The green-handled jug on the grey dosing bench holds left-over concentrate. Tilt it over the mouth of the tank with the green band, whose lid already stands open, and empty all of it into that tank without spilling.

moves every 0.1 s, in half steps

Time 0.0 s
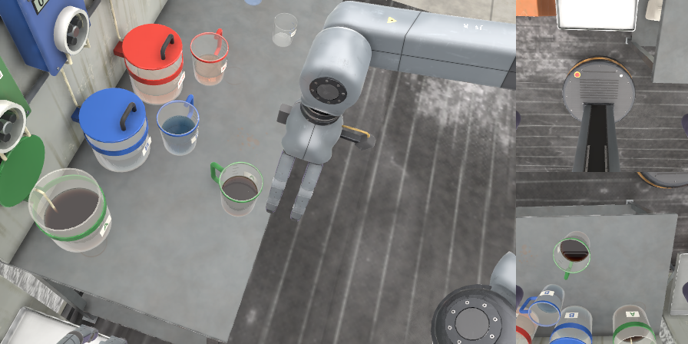C562 R538681347500600500471500404151t522413676i522587676m478587676r478413676e640595325 L460678251500600500529500596151t522588676i522412676m478412676r478588676e467631147

Rt500501500i500499500m500499500r500501500
R495508507494506499500t500509500i500491500m500491500r500509500
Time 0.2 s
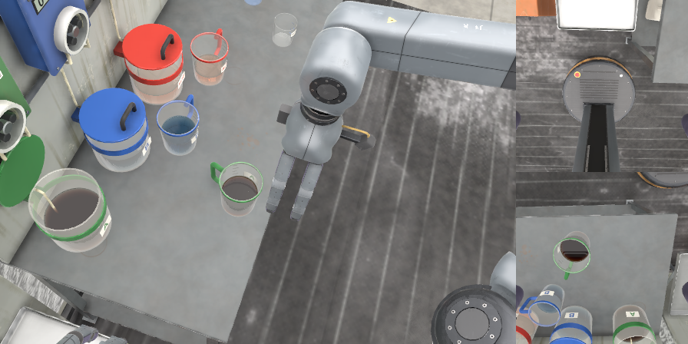C562 R538681348500600500471500404151t522414676i522586676m478586676r478414676e640595325 L460678251500600500529500596151t522588676i522412676m478412676r478588676e467631147

R485518517485516499500t500512500i500488500m500488500r500512500
R477528525478524501500t500510500i500489500m500489500r500511500
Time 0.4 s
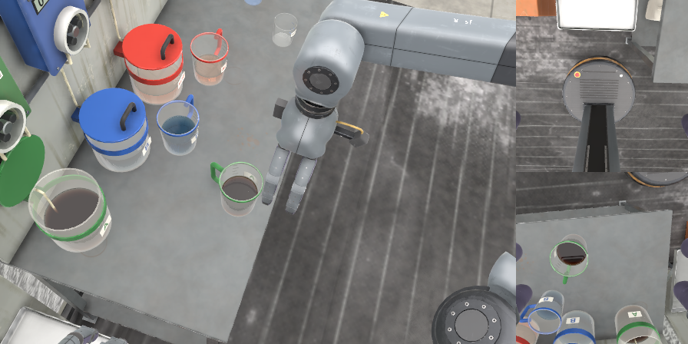C562 R536683349500600495466495406138t522421676i522578676m478578676r478422676e637596328 L460678251500600500529500596151t522588676i522412676m478412676r478588676e467631147

R476534532476526501500t500502501i500496501m500496501r500504501
R480534533476528501500t500512503i500478503m500478503r500522503
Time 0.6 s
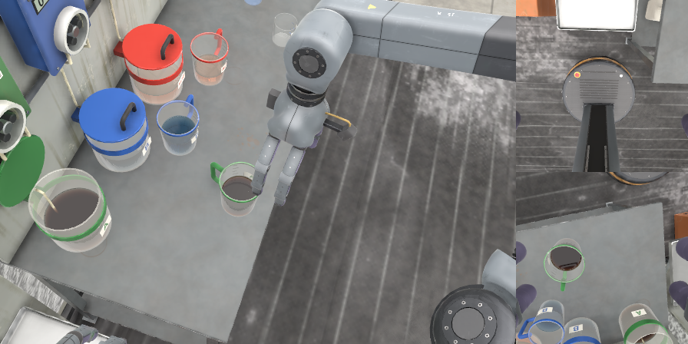C562 R533687353499599483454484413130t522425677i522573677m478573677r478427677e634599333 L460679251500600500529500596151t522588676i522412676m478412676r478588676e467631147

R486532530476528501500t500499499i500498499m500498499r500502499
R490532529476528501500t500499498i500503498m500503498r500497498
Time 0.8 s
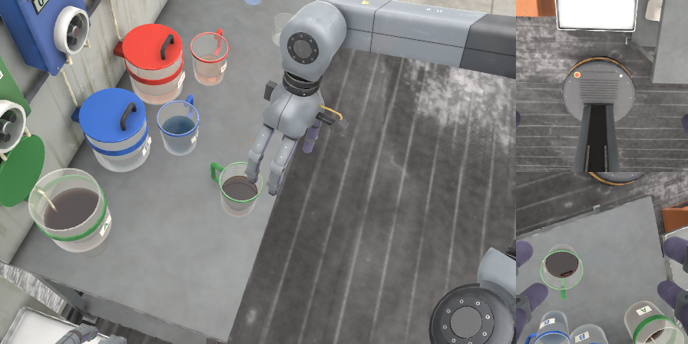C562 R532690355497597476447478418114t522430678i522563678m478563678r478437678e631602336 L460679251500600500529500596151t522588676i522412676m478412676r478588676e467631147

R490534529478528501500t500502499i500498499m500498499r500502499
R492536530478528501500t500501499i500504499m500504499r500496499
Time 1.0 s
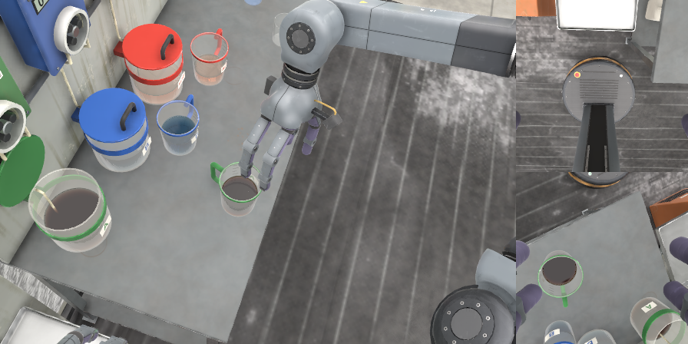C562 R530694358494594467439471427121t522428676i522569677m478569677r478431677e629605339 L460678251500600500529500596151t522588676i522412676m478412676r478588676e467631147

R494536530476526501500
R496536531476526501500r500494499
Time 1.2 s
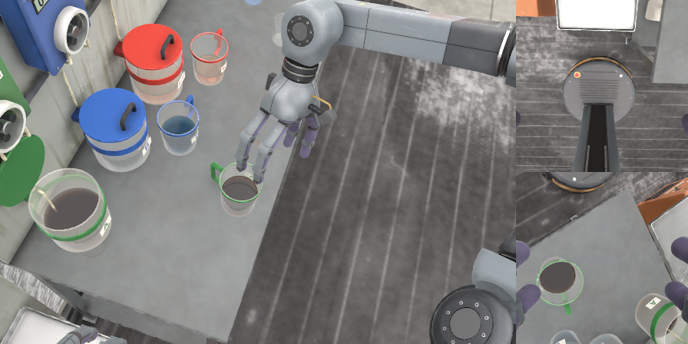C562 R529699362489590457430462439123t522428676i522571676m478571676r478429676e627608342 L460679251500600500529500596151t522588676i522412676m478412676r478588676e467631147

R498536531475528499500t500499500
R500536529475528499500
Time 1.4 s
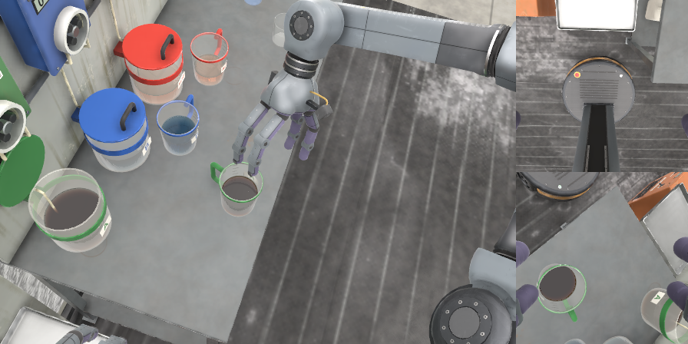C562 R529703365484585450424457451125t522428676i522572676m478572676r478428676e626612344 L460679251500600500529500596151t522588676i522412676m478412676r478588676e467631147

R502536526478528501500i500501500
R503536526478528501500
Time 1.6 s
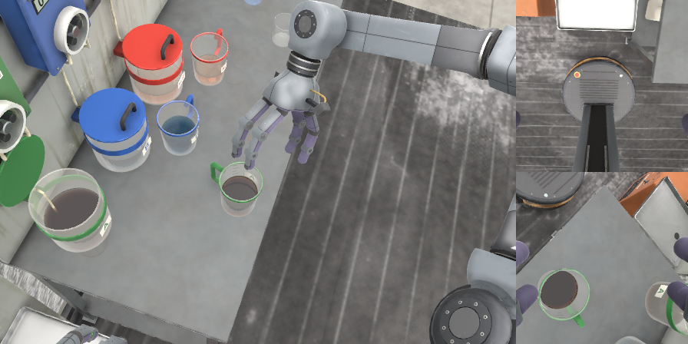C562 R529706368479580444419453464126t522427676i522572676m478572676r478428676e624615346 L460679251500600500529500596151t522588676i522412676m478412676r478588676e467631147

R508538527476526501500
R508538527476526501500
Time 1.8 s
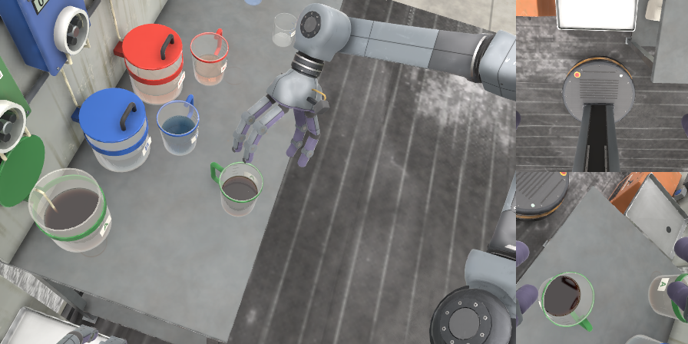C562 R530710371473574439416450477126t522427676i522573676m478572676r478428676e623618348 L460679251500600500529500596151t522588676i522412676m478412676r478588676e467631147

R508538527478528501500
R509538525476528501500
